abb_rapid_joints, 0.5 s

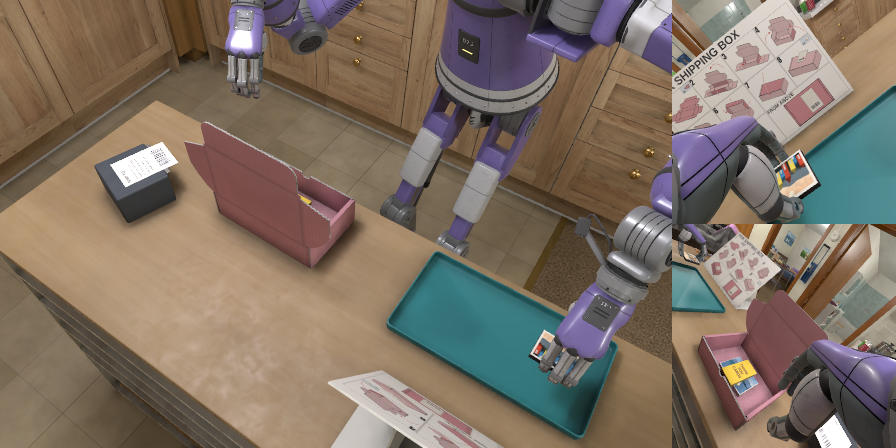R joints 44 30 8 126 -121 106 172, 437 -220 213, 9 6 -99, 79 61 11, 36, tips 15 21 124, 21 73 125, 4 72 125, -13 73 121. L joints 115 89 -113 98 73 -37 22, 458 484 99, 0 0 -100, -100 -8 0, 47, tips 16 -16 124, 21 -78 125, 4 -78 125, -12 -77 121. Torso joints 482. Base. Camera 945 483 864, -45 -43 -79, -69 72 0
T_ROB_R: MoveAbsJ [44.2,30.4,7.6,126.5,-120.9,105.7,172.0], vmax, fine, tool0;
T_ROB_R: g_MoveTo 36.2;
T_ROB_R: Set_thumb [14.8,21.4,124.4];
T_ROB_R: Set_index [20.8,72.8,125.2];
T_ROB_R: Set_middle [3.8,72.5,125.2];
T_ROB_R: Set_ring [-12.8,72.7,121.2];
T_ROB_L: MoveAbsJ [114.8,89.4,-113.4,98.1,73.3,-36.6,22.4], vmax, fine, tool0;
T_ROB_L: g_MoveTo 47.0;
T_ROB_L: Set_thumb [15.7,-15.9,124.3];
T_ROB_L: Set_index [20.9,-77.8,125.2];
T_ROB_L: Set_middle [3.9,-77.9,125.1];
T_ROB_L: Set_ring [-12.1,-76.8,121.1];
Set_torso [481.9];
Set_base [0.0,0.0,0.0];

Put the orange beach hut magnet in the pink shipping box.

T_ROB_R: Set_thumb [15.4,21.3,123.6];
T_ROB_R: Set_index [21.3,73.4,125.5];
T_ROB_R: Set_middle [3.4,72.8,125.4];
T_ROB_R: Set_ring [-12.7,72.3,121.2];
T_ROB_L: MoveAbsJ [111.3,83.1,-109.6,117.1,50.8,-48.7,56.1], vmax, fine, tool0;
T_ROB_L: g_MoveTo 32.5;
T_ROB_L: Set_thumb [15.7,-32.8,121.4];
T_ROB_L: Set_index [20.7,-67.6,123.6];
T_ROB_L: Set_middle [4.0,-72.9,124.2];
T_ROB_L: Set_ring [-12.4,-75.0,121.5];
Set_base [0.0,-0.1,0.0];
